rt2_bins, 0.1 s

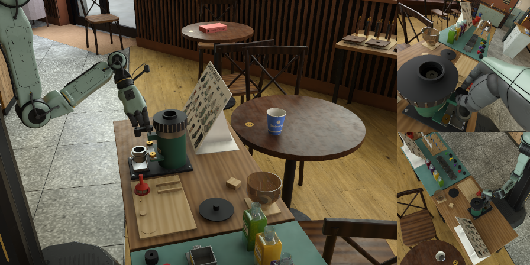R 452 -4 988, 26 4 -96, 1 -100 -4, 5, tips 20 40 148, 21 74 149, 8 54 76, -13 52 68. Base. Camera 328 -1311 1680, 21 85 -49, 97 -25 -1

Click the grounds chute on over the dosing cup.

0 128 128 128 128 128 128 255 128 128 128 128 128 128 128 128 128 128 128 128 128 128 128
